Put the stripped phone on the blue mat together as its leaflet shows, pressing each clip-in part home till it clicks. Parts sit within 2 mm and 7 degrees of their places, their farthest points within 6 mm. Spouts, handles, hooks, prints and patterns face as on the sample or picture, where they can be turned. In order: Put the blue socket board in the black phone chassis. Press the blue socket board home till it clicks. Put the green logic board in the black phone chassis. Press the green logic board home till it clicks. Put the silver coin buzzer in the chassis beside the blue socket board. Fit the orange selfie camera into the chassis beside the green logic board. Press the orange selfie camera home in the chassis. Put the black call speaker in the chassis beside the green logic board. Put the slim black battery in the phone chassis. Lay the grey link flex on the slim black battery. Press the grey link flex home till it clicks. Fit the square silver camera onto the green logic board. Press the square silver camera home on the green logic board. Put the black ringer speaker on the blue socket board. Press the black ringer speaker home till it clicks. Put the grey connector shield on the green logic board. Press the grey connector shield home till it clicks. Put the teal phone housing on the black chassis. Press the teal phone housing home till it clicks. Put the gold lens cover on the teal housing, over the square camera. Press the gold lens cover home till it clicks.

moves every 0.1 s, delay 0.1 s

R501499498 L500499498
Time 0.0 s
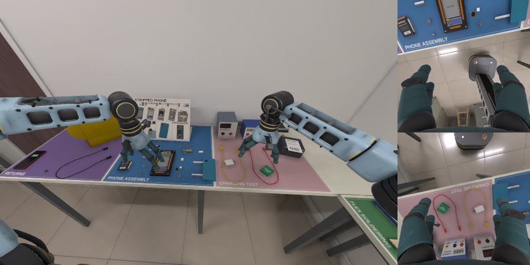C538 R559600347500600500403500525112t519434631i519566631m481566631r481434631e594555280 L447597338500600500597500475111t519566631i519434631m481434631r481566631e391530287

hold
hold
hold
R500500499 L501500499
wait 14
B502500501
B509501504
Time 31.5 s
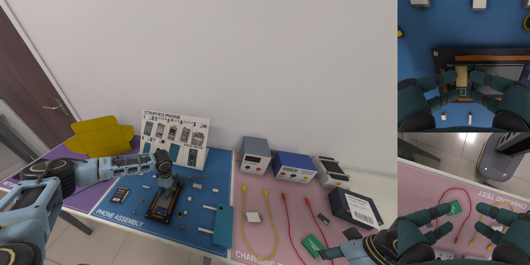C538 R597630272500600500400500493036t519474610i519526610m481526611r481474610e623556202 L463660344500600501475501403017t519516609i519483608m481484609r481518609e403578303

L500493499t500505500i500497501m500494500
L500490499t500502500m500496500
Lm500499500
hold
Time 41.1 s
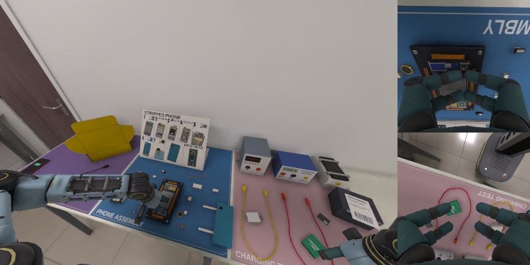C538 R597630272500600500400500493036t519474610i519526610m481526611r481474610e623556202 L452657324504598517403500523001t519508609i519490609m481493608r481507608e386570288

hold
L499503499
hold
hold
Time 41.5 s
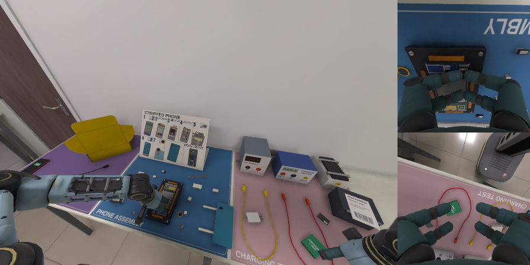C538 R597630272500600500400500493036t519474610i519526610m481526611r481474610e623556202 L452659324504598517403500523001t519508609i519490609m481493608r481507608e386570288

hold
Lt500499499i500502499m500501500
L500499499t500500501i500501500m500501500r500501500
Lt500502500i500498500m500498500r500502500
L500497499t500505500i500495500m500495500r500505500
L500494499t500506500m500494500r500506500
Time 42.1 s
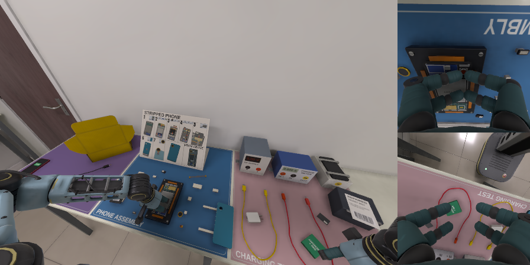C538 R597630272500600500400500493036t519474610i519526610m481526611r481474610e623556202 L452659324504599517403500523005t519510609i519489609m481491608r481509609e386570288

L502489498m500495500
L511479494t500502500m500496501
L523470488
L541472479r500501501
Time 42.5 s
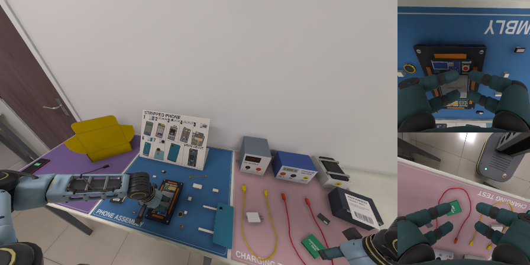C538 R597630272500600500400500493036t519474610i519526610m481526611r481474610e623556202 L454653323504598517403500523012t519514610i519486609m481486609r481513609e386569288

L555479472r500501500
L564489467e540522540
L565496466e548525541
L554503471
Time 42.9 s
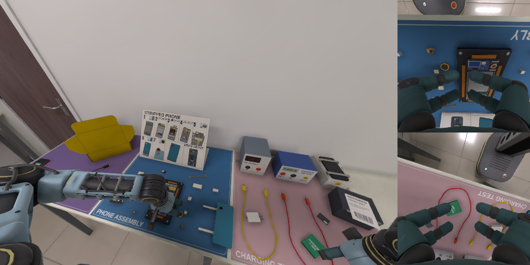C538 R597630272500600500400500493036t519474610i519526610m481526611r481474610e623556202 L472648314504598517403500523013t519514610i519485609m481486609r481514609e396575299

L540508478
L523512487
L511513493
L503510497
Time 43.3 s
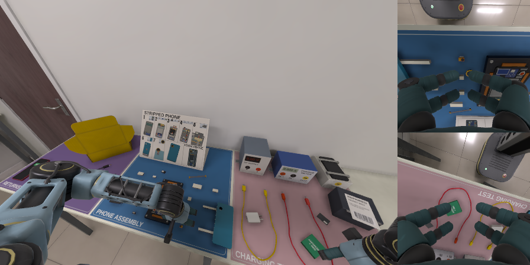C538 R597630272500600500400500493036t519474610i519526610m481526611r481474610e623556202 L482652309504598517403500523013t519514610i519485609m481486609r481514609e405581304

hold
hold
hold
hold
L499507500500499500500
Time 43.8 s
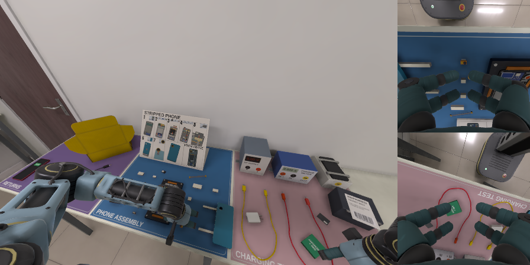C538 R597630272500600500400500493036t519474610i519526610m481526611r481474610e623556202 L482653309504598517403500523013t519514610i519485609m481486609r481514609e406581304

L499514501500497500500
L499519501
L499520500
L499517499
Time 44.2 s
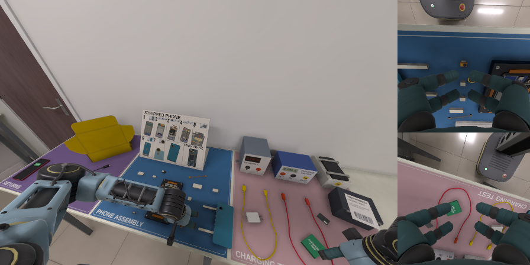C538 R597630272500600500400500493036t519474610i519526610m481526611r481474610e623556202 L482657309503599517402500521013t519514610i519485609m481486609r481514609e407583304

L500513499
hold
L499504499
hold
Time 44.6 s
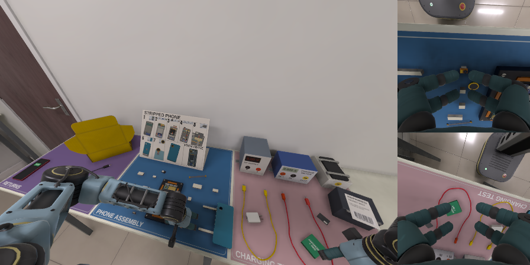C538 R597630272500600500400500493036t519474610i519526610m481526611r481474610e623556202 L482661309503599517402500521013t519514610i519485609m481486609r481514609e407585304

hold
hold
Lt500495500i500505500m500505500r500495501
hold
Lt500495500i500505500m500505500r500495500
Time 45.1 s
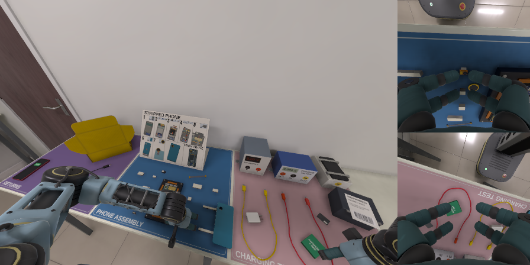C538 R597630272500600500400500493036t519474610i519526610m481526611r481474610e623556202 L482661309503599517402500521008t519512610i519487609m481488609r481512609e407585303

Lt500496500m500505500r500495500
Lt500500499i500500499m500505500r500495500
Lt500499499i500501499m500501500r500499500
Lt500497499i500504498m500502498r500498498
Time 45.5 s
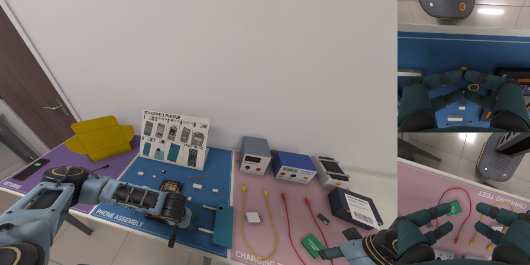C538 R597630272500600500400500493036t519474610i519526610m481526611r481474610e623556202 L482661309503599517402500521003t519509609i519490609m481493610r481507610e407585304

Lt500496498i500505497m500503496r500497496
L500499500m500503497
L499496500r500497498
L499489502
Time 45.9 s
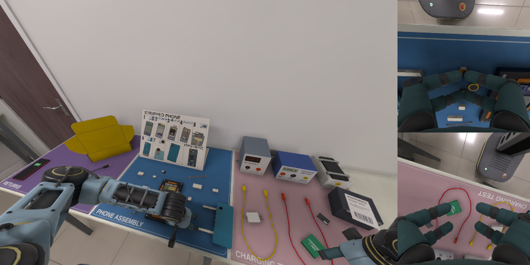C538 R597630272500600500400500493036t519474610i519526610m481526611r481474610e623556202 L482661309503599517402500521002t519508609i519490609m481494608r481506608e407585304

L496476511
L493465524
L487465542501501500500
L482471558
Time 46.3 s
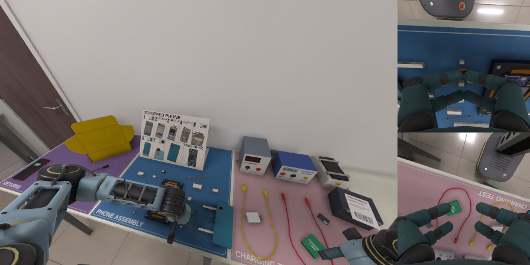C538 R597630272500600500400500493036t519474610i519526610m481526611r481474610e623556202 L481654314503599517402500521002t519508609i519490609m481494608r481506608e404580304

L479482570500502500500
L478490576e495483503
L478497576e502488506
L479502570
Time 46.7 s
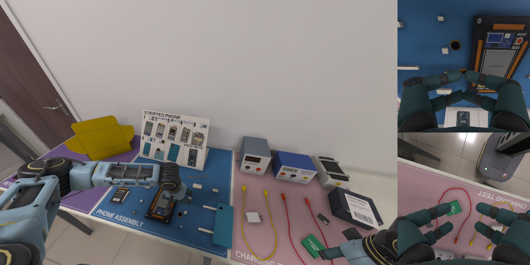C538 R597630272500600500400500493036t519474610i519526610m481526611r481474610e623556202 L475649334504599516403500522002t519508609i519490609m481494608r481506608e403575304

L483511554501501500500
L488519537
L493522521
L496519509
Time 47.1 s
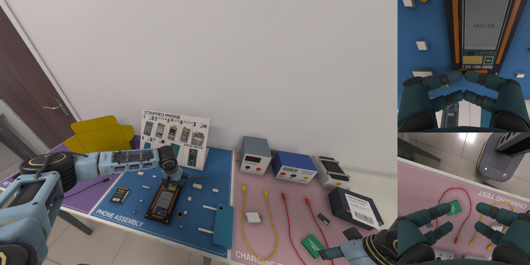C538 R597630271500600500400500493036t519474610i519526610m481526611r481474610e623556202 L471652351504599516403500523002t519508609i519490609m481494608r481506608e405575306

L498512503
hold
hold
hold
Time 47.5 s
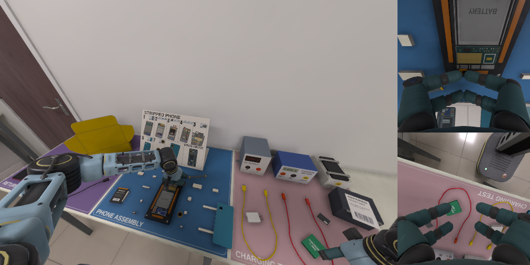C538 R597630271500600500400500493036t519474610i519526610m481526611r481474610e623556202 L470656353504599517403500523002t519508609i519490609m481494608r481506608e406576306

hold
L499503499
L498506499500499499500
L498507499
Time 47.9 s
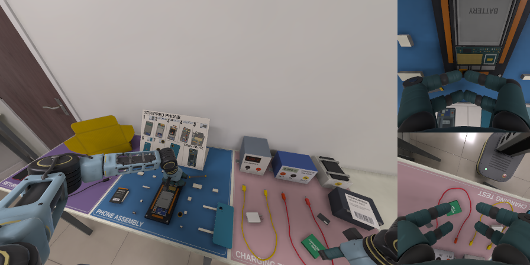C538 R597630271500600500400500493036t519474610i519526610m481526611r481474610e623556202 L470657353504598517403500523002t519508609i519490609m481494608r481506608e406577306

L498506499
L499505500
L500504500
L500504500t500498499i500504498m500501500r500499500
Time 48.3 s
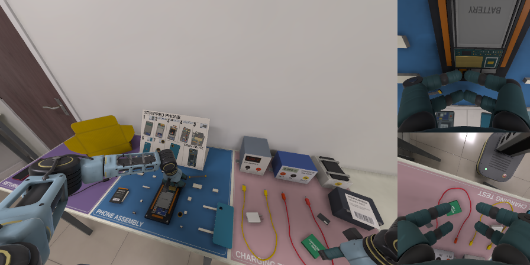C538 R597630271500600500400500493036t519474610i519526610m481526611r481474610e623556202 L470659353504598517403500523002t519508609i519490609m481494608r481506608e406577306

L499505499
L499507499
L499511499
L499516499
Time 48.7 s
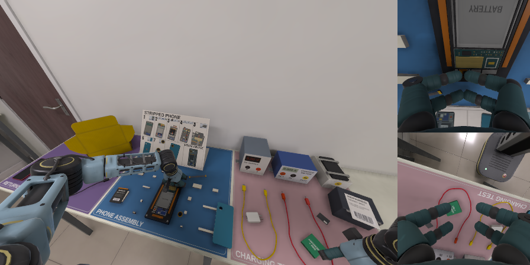C538 R597630272500600500400500493036t519474610i519526610m481526611r481474610e623556202 L470659354504598517403501523002t519508608i519490608m481493608r481507609e406578307

L499520499m500502499r500498499
L498520499t500497500i500505499m500502498r500498498
Lm500503498r500497498
L498513499
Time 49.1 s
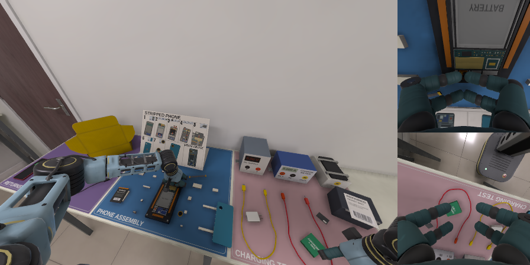C537 R597630272500600501400500493036t519474610i519526610m481526611r481474610e623556204 L470660355505599516403501523003t518509606i519490606m481493608r481506608e407579308

L498506499
L498502499
L499499499
L499499499
